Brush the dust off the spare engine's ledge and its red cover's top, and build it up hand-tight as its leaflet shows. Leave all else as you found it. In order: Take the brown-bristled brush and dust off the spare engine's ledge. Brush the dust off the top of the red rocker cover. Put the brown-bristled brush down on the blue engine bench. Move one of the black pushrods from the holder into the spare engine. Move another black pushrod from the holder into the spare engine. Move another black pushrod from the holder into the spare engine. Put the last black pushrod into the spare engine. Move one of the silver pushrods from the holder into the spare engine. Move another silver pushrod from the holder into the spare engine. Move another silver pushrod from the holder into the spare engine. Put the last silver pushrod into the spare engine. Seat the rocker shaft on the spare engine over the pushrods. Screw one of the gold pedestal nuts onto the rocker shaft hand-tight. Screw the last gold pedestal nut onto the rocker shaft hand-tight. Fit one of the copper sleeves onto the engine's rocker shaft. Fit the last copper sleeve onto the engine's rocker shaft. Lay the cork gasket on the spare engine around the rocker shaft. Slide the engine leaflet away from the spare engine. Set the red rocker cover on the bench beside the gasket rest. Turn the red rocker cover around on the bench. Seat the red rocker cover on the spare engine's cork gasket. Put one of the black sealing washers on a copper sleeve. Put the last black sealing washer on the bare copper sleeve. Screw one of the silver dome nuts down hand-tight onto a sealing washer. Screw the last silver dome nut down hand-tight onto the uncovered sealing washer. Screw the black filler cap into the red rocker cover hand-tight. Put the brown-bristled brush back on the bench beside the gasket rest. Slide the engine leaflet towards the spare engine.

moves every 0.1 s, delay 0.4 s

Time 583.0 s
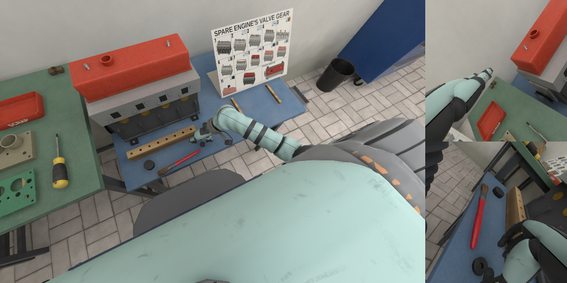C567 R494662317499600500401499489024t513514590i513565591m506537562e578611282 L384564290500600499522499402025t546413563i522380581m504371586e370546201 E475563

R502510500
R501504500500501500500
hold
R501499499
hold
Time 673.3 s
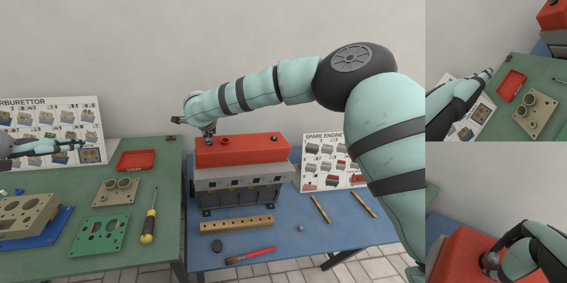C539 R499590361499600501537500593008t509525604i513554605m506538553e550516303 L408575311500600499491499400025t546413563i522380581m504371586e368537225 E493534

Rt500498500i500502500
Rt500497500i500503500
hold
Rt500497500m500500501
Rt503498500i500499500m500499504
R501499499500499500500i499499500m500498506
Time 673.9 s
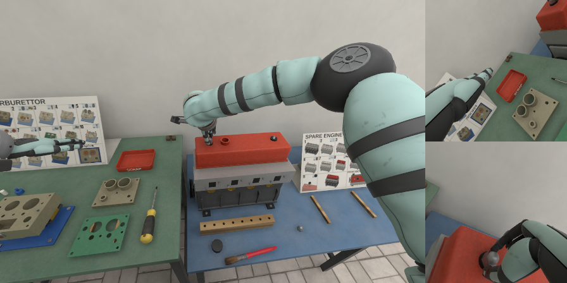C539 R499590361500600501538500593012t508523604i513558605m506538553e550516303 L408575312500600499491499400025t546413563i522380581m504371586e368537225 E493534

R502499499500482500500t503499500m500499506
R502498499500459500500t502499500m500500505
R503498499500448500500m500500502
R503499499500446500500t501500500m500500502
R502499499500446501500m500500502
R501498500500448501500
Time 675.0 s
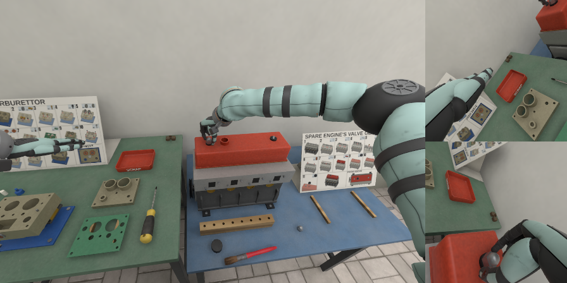C539 R498590361502600500426501567016t512519604i512559605m506536562e575529307 L408575312500600500491499400025t546413563i522380581m504371586e368537225 E493534

R500499497499485501500t501500500
R501499498500513500500t501508498i501491497m500500499e509493499
R502499499500539499500t502516495i503484494m500500497
R502498498500551500500t502520494i503481493
R502497498501554501500m500500497
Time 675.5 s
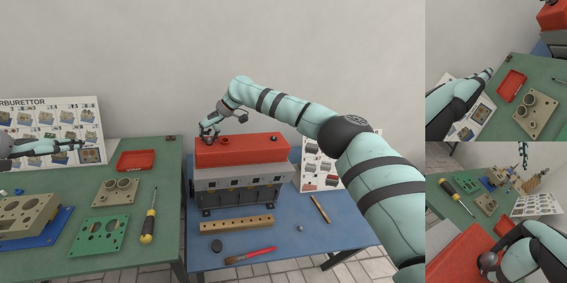C539 R499590361499600500401499489012t512522604i512555606m506536562e569547310 L408575312500600499491499400025t546413563i522380581m504371586e368537225 E493534

R501497498500553501500t504517495m500500497
R501498499500552501500t507516495i503484494
R502498499501553501500t510515496i503485495m500500497e468463494
R503498500501554500500t513512497i502488496
R503498499501555500500t515509498i500491497m500500497
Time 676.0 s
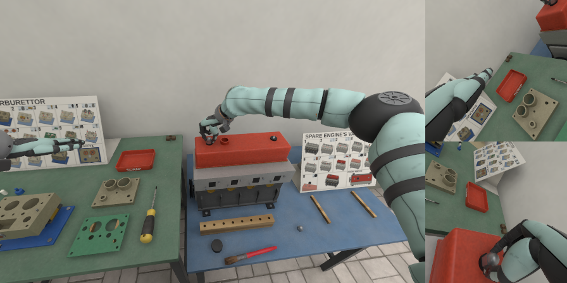C539 R498590361501600500422501563006t508525603i513552605m506536559e577534307 L408574311500600499491499400025t546413563i522380581m504371586e368537225 E493534

R503497499501556499500t515507499i499493497
R503497498501541499500t514505500i499494498
R505498498501519499500t506503499i499494498m500501499
Rt498504499i500491497
Rt497504499i500491497m500501499
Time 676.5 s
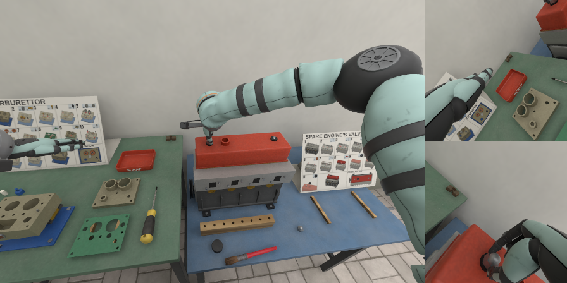C539 R498591361498600499512501599006t506526603i515552605m506536555e560517304 L408575312500600499491499400025t546413563i522380581m504371586e368537225 E493534

R504497497500500500500
hold
Rt498505499
R504498497i500491497
hold
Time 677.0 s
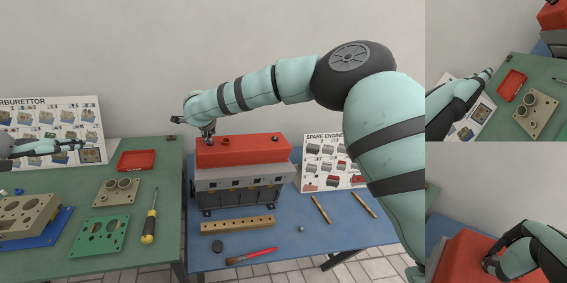C539 R498591361499600500537500593001t517530603i515549604m506537553e550515302 L409575311500600499491499400025t546413563i522380581m504371586e369537224 E493534

Rt499502499i500495498
Rt500500499i500499500
Rt500499500i500501500
Rt500498500i500501500
Rt500497501i500502500
Rt500496501i500503500
Rt499493501i499507500m500499503
Rt498493501i498508500m500500505
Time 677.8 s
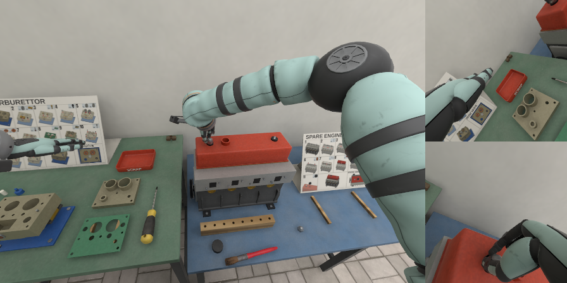C539 R498591362499600500537500593001t516531603i515551605m506538553e549516303 L409575311500600499491499400025t546413563i522380581m504371586e369537225 E493534

Rt497493501i497507500
Ri498503500m499500505
R501498499500504500500i499500500m499500504
R502498498500511499500t499498500m500499504
R503498498500516499500m500500502
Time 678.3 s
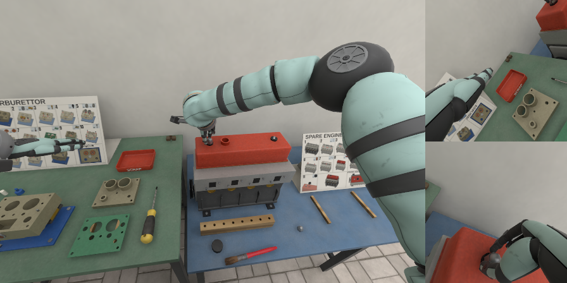C539 R498591362499600500537500593011t516524604i515557605m506537555e549516303 L408575312500600499491499400025t546413563i522380581m504371586e368537225 E493534

R502498498500518500500m500500502
R502498498500518500500
R502498499501518500500
R501498499501518500500
R501499499500518500500
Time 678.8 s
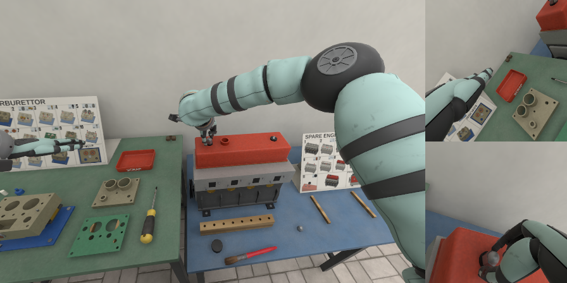C539 R499590361500600500551500586016t513519604i513560605m505536561e545516303 L408575312500600499491499400025t546413563i522380581m504371586e368537225 E493534

R501499499500517500500
R501498499500517500500
R501499498500518500500
R502499498500518500500
R502498499500517500500e487523502 Le500503502
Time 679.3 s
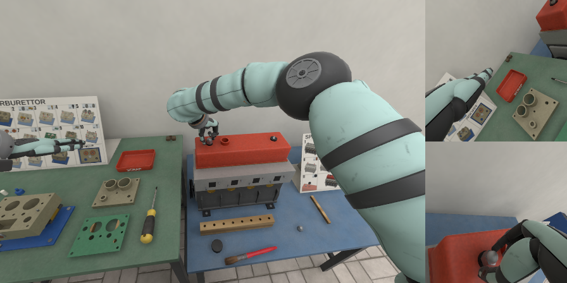C539 R499590361499600500578500563017t513519604i513560605m505537562e535519302 L408575312500600499491499400025t546413563i522380581m504371586e368537225 E493534

R501498499500517500500
R502499499500518499500e485530499
R503500499500518499500
R502500498500514500500
hold
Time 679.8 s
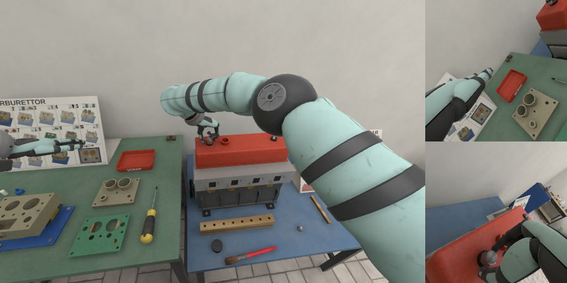C539 R499590361499600500594501533017t513519604i513560605m505537562e528527301 L408575312500600499491499400025t546413563i522380581m504371586e368537225 E493534

hold
hold
hold
hold
hold
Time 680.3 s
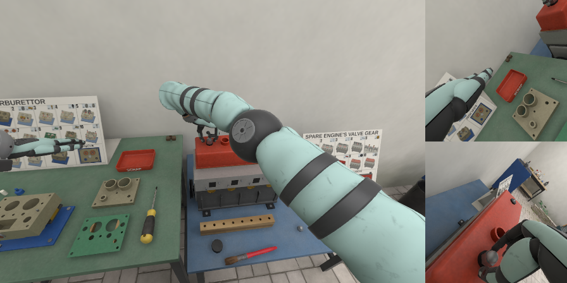C539 R499590361500600500600500507017t513519604i513560605m505537562e521539300 L408575312500600499491499400025t546413563i522380581m504371586e368537225 E493534

R502499498500501500500
R502499498500499500500
R503499498500489500500
R503498498500477500500
R503497497500471500500e531469507
R502497497500465501500
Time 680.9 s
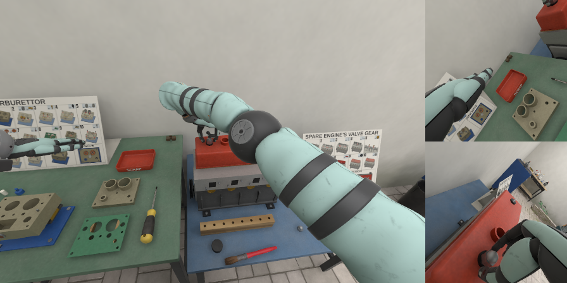C539 R499590362500600500600500507017t513519604i513560605m505537562e520540300 L408575312500600499491499400025t546413563i522380581m504371586e368537225 E493534

R502498499500458501500
R502499499500454501500
R501498498500453501500
R501498499500453500500
R502499499500453500500
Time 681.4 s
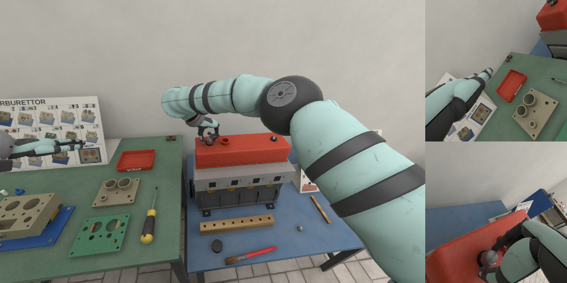C539 R499590361500600500587500549017t513519604i513560605m505537562e534525303 L408575312500600499491499400025t546413563i522380581m504371586e368537225 E493534

R502500499499453501500
R502500499499454501500t500501500
R503499500500454501500t500505500i500496500
R503499500500454501500
R502500500500468501500i500496500
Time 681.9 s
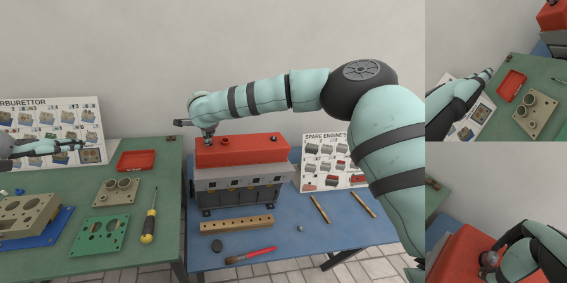C539 R499590361501600500515500599017t513519604i513560605m505537562e560522307 L408575312500600499491499400025t546413563i522380581m504371586e368537225 E493534

R502500501500488501500t500504500i500496500
R501500499499514500500i500496500
R501500498499539500500t500503500i500498500
R501499498500551500500t500507498i501492498m500500499
R501499499500554500500t502519493i503479492m500500497
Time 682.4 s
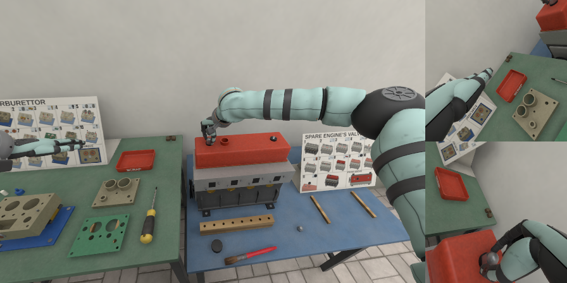C539 R499590361500600501438499579011t513523604i513557605m505537562e577532307 L408575312500600499491499400025t546413563i522380581m504371586e368537225 E493534

R502499500500555500500t503528486i505469484e447483498
R505499499501555499500i505469484m500500497
R507498498501539498500t506526487i505470485m500500497
R507497497501517499500
Rt511527487i503472486m500500497
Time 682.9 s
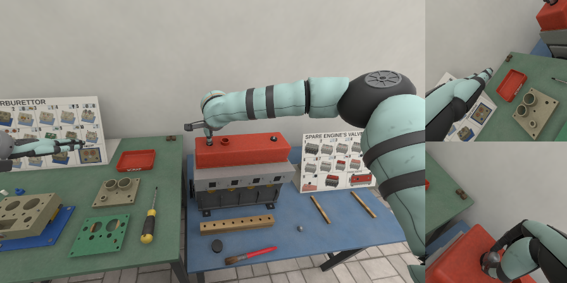C539 R499590361499600499500501600005t513529604i513555605m505537561e565525307 L408575312500600499491499400025t546413563i522380581m504371586e368537225 E493534

Rt512526488i502473487
Rt509523490i502477489m500500498
R508498496m500500498 E489504
Rt508523490m500500498 E464514
Rm500500498 E430527
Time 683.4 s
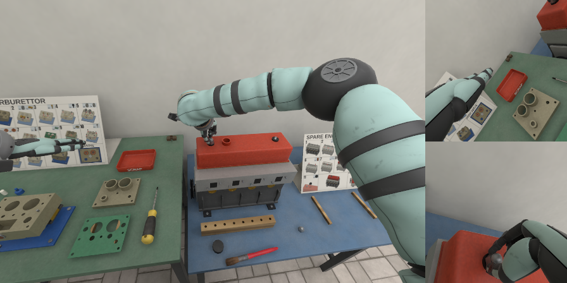C539 R499590361499600501552500585003t507529603i516551605m505537557e550521304 L409575311500600499491499400025t546413563i522380581m504371586e369537224 E493534

E399540
E379547
E374549
E385545
E411535
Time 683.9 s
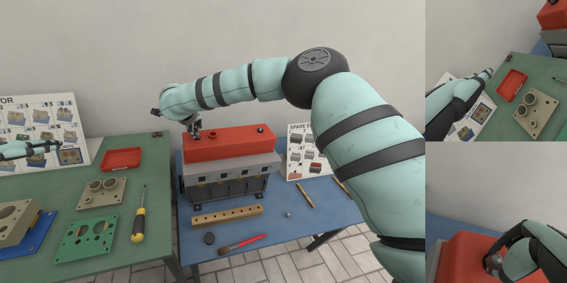C542 R481589360499600501540500592003t506529603i515552605m505537554e539520311 L398574299500600499505499400025t546413563i522380581m504371586e371536207 E485537

R510498502500502499500 E446521
hold
hold
R509498504
hold
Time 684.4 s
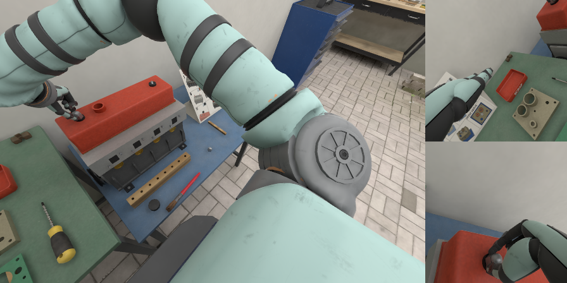C554 R404584326499600500479500598003t506529603i515552605m505537553e481515321 L374569228500600499562499422025t546413563i522380581m504371586e405531138 E449551

hold
hold
R505498501500500500500
hold
hold
hold
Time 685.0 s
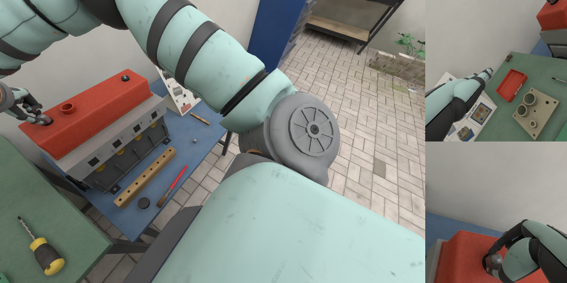C555 R396584317499600500470500595003t506529603i515551605m505537553e472514319 L374568217500600499569499428025t546413563i522380581m504371586e413530130 E444553

R503498500500500500500
hold
hold
hold
R502498500500500500500
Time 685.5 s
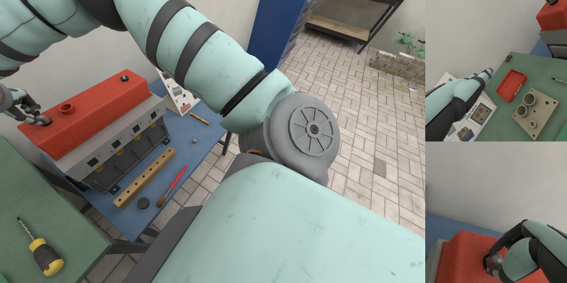C555 R395584317499600500469500595003t505529603i514552605m505537553e471515318 L374568217500600499569499428025t546413563i522380581m504371586e412530130 E444553

hold
hold
hold
hold
Rt506513496i502486495m500501500
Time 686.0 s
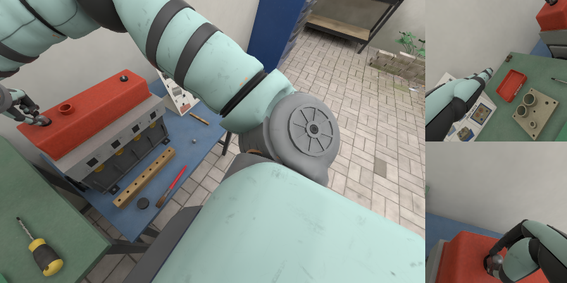C555 R394584317498600500467499594003t505529603i514552605m505537553e470515318 L373568217500600499569499428025t546413563i522380581m504371586e412530130 E444553

Rt500501500i500499500m500501500
Rt500499500i500501500m500499500
Rt501498500i500502500m500499500
Rt501498500i500502500
Rt501498500i500502500
Rt503491501i499508500m500500503
Rt505491501i498510500m500500505
Rt506493501i499509499m500500507
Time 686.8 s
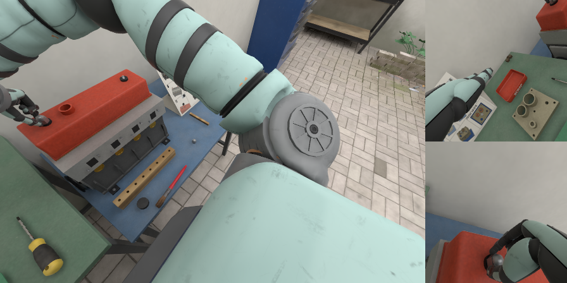C555 R393584317498600500468500595006t504527603i514554605m505537553e470515318 L373568217500600499569499428025t546413563i522380581m504371586e411530130 E444553

Rt505497501i500502500
R503493501500503499500i500498500m500500504
R507480503500504498500
R515473507500501499500t502499500m500500502
R528478513500496500500t501499500
R539487518500493500500
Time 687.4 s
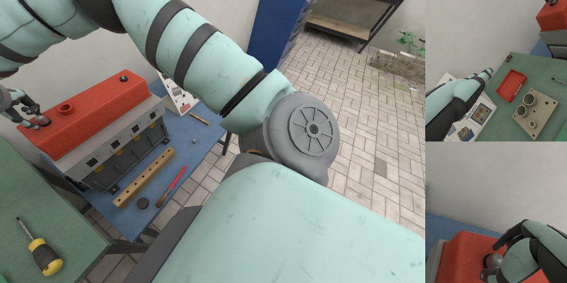C555 R393584317498600500468500595020t510518604i513564605m505536560e469515318 L373568217500600499569499428025t546413563i522380581m504371586e411531130 E444553

R546496522500492500500
R549503524500492500500
R549509523500492499500
R548514522500491499500
R546518522500491499500
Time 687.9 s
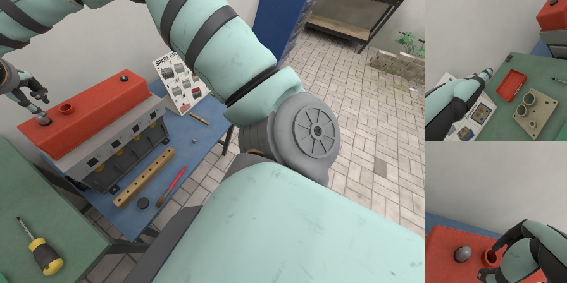C555 R405574322500600500466500594020t513517604i513562605m505536562e480507326 L373568217500600499569499428025t546413563i522380581m504371586e411531130 E444553

R545521522500491499500
R545523521499492499500
R545524520499492499500
R544525519500491499500
R542527518500491500500
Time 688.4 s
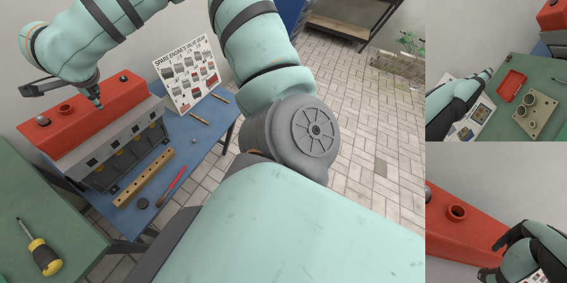C555 R430580334499600501450499587020t513517604i513562605m505536562e506508343 L373568217500600499569499428025t546413563i522380581m504371586e411531130 E444553

R540530517500492500500
R539533516500492500500
R536535515500491500500
R533538513500491500500
R531540512500491500500e515511499
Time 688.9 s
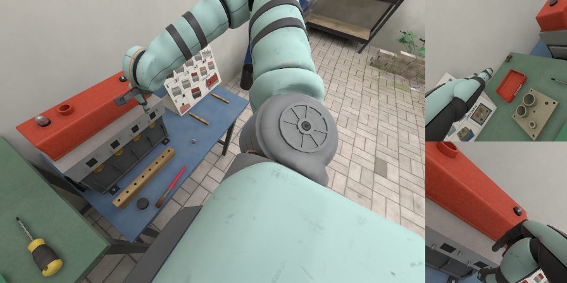C555 R454595345500600500436500577020t513517604i513562605m505536562e532518351 L373568217500600499569499428025t546413563i522380581m504371586e411531130 E444553

R528542512500492500500
R526543511500492500500
R524544510500491500500
R522545509500491501500
R521547508500492501500
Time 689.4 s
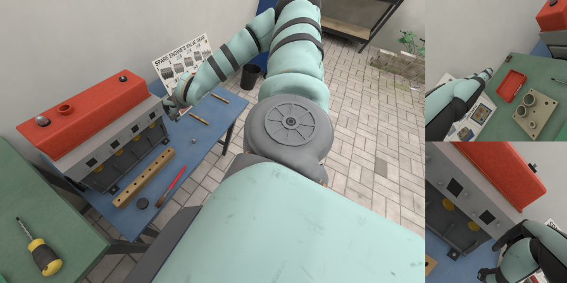C555 R473616353500600500424500565020t513517604i513562605m505536562e548526351 L372568217500600499569499428025t546413563i522380581m504371586e410531130 E444553

R519547507500495500500
R515542506500497500500e495532502
R509532503e494526501
R505520501e496518500
R502508500e498508500
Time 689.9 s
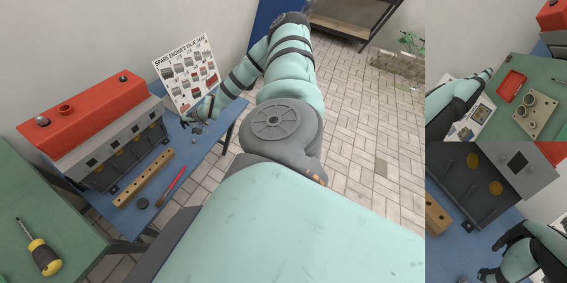C555 R486643359500600500414500552020t513517604i513562605m505536562e549539353 L372568217500600499569499428025t546413563i522380581m504371586e410531130 E444553

hold
hold
hold
hold
hold
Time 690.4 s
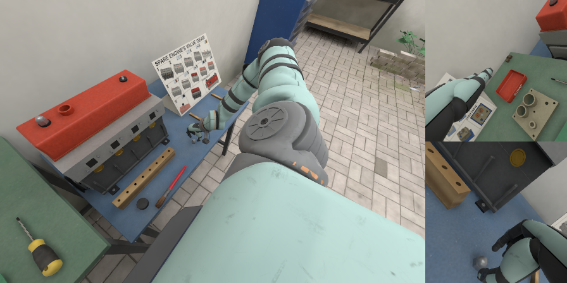C555 R491659361500600499413500549020t513517604i513562605m505536562e548551353 L372568217500600499569499428025t546413563i522380581m504371586e410531130 E444553

R500498501
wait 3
E507493
E528471
E556442
E577420
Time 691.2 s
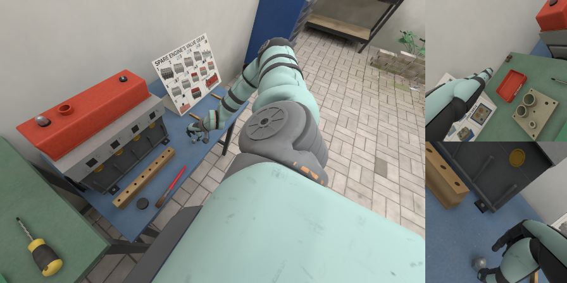C555 R491658361500600500413500549020t513517604i513562605m505536562e547551353 L372568217500600499569499428025t546413563i522380581m504371586e410531130 E444553

E579419
R500499499 E558441
hold
hold
hold
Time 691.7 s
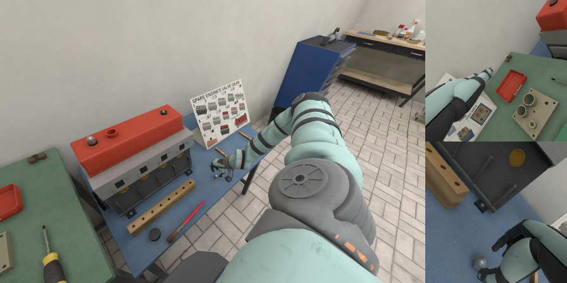C542 R523664356500600500427500569020t513517604i513562605m505536562e576556334 L374573244500600499550499413025t546413563i522380581m504371586e390536150 E458539

hold
hold
hold
R500509500501500500500
R500518501
R500518501
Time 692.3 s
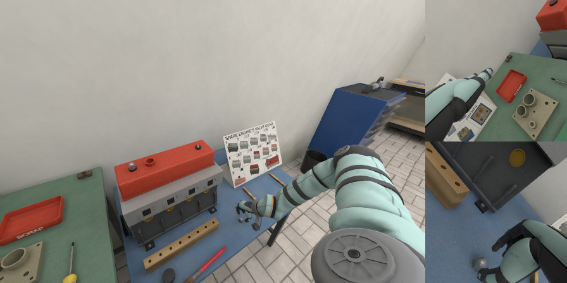C534 R543668349500600500439500579020t513517604i513562605m505536562e592560320 L378577261500600499536499407025t546413563i522380581m504371586e380540166 E467530

R500513500
R501506499
R500501499
hold
Rt500506500i500495500
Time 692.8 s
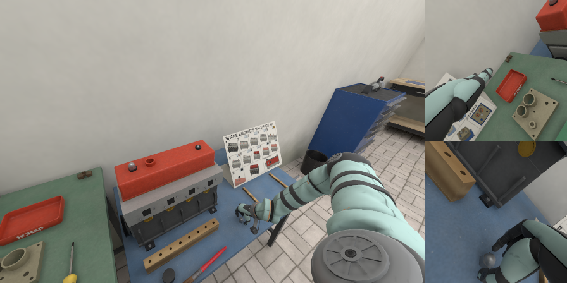C534 R543675350500600500439500579020t513517604i513562605m505536562e591566320 L379577261500600499536499407025t546413563i522380581m504371586e380540166 E467530

Rt500511500i500489500
R500492499t501504500i501497500
R501479500t501511498i501492498m500500498
R502466498t501514496i502487496m500500497e506470500
R504456493t500501500i499499500m500500501
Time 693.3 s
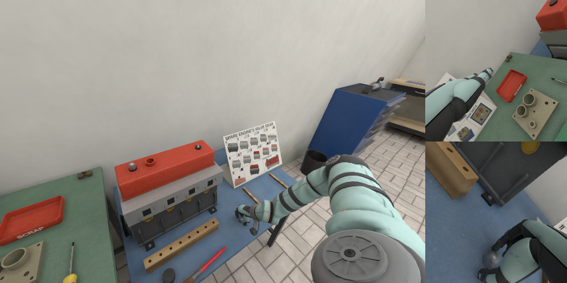C534 R543676350500600500439500579018t512518605i513560605m505536562e591568320 L378577261500600499536499407025t546413563i522380581m504371586e380540166 E467530

R506450488500499500500t499500501i499501501m500500502
R507449485500498500500t500497501i499503501m500500502
R507449485499495500500t501505499i501495499m500500498
R507449486499490500500t500499501i500501501m500501500
R505451487499488500500t500503500i500498500m500501500
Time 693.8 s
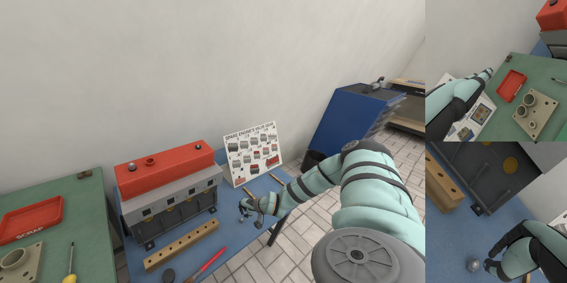C534 R544659348500600501439499579000t513530603i514549604m505536561e594555319 L379577261500600499536499407025t546413563i522380581m504371586e380540166 E467530

R501453489499489500500t499497501i499502501m500500501
R497454491500489501500
R494454495500489501500e508481475
R491454498500489500500t500499500
R485454502500488500500
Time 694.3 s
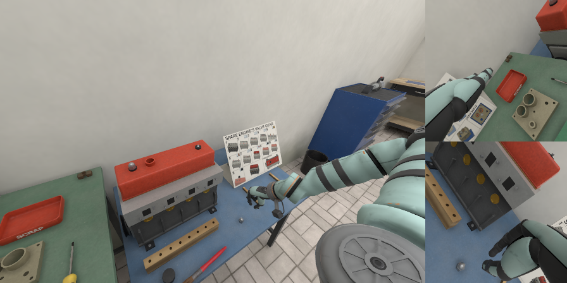C534 R547632341501600501428500569001t513530604i513550605m505537562e606535303 L378577261500600499536499407025t546413563i522380581m504371586e380540166 E467530

R479453507499487501500
R474455511499487501500
R471458514500487501500
R469462518500487500500
R466466521500487500500
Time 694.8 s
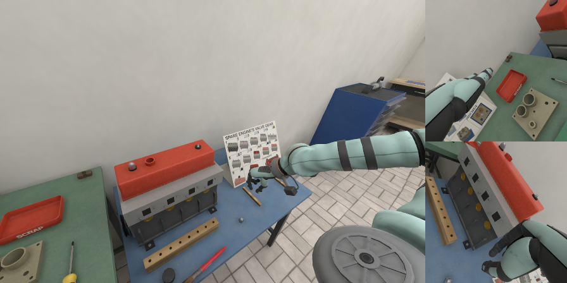C534 R542607340501600501415500552003t512528604i513550605m505536562e611526290 L378577261500600499536499407025t546413563i522380581m504371586e380540166 E467530

R464471523500488501500
R462476525500488501500
R461483528500488500500e465510540
R461490530501488500500e460509538
R461496532501488500500e456512535
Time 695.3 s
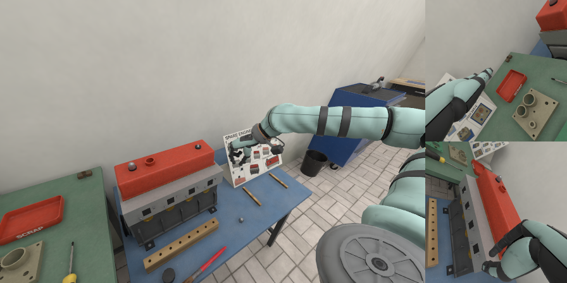C534 R524586350500600500404500529003t512528604i513550605m505536562e606529301 L378577261500600499536499407025t546413563i522380581m504371586e380540166 E467530

R462501533501489500500e452514532
R465506534501490500500e451515527
R470511534502491501500
R481517523502495501500
R493520511
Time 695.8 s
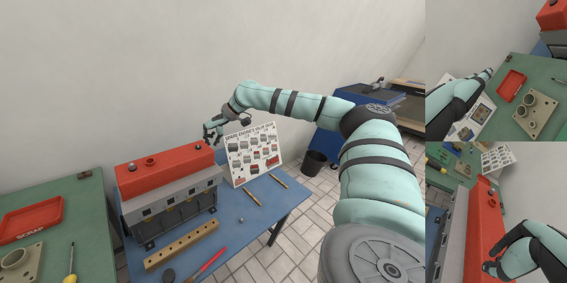C534 R502580367500600499400501505003t512528604i513550605m505536562e586535322 L379577261500600499536499407025t546413563i522380581m504371586e380540166 E467530

R500513503
R502504500
hold
hold
hold
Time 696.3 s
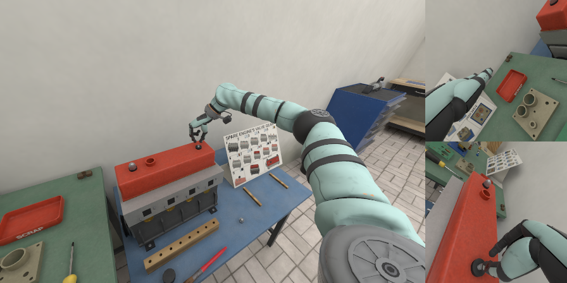C534 R491588379500600500400500494003t512528604i513550605m505536562e566543332 L379577261500600499536499407025t546413563i522380581m504371586e381540165 E467530

hold
hold
R502498498
hold
hold
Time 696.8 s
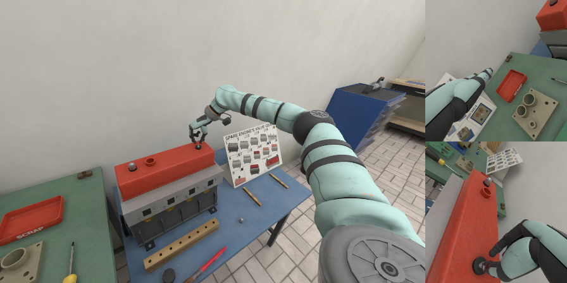C534 R491589380500600500400500495003t512528604i513550605m505536562e566544332 L379577261500600499536499407025t546413563i522380581m504371586e381540166 E467530

hold
E493507
E473529
E445557
E425579
E423581
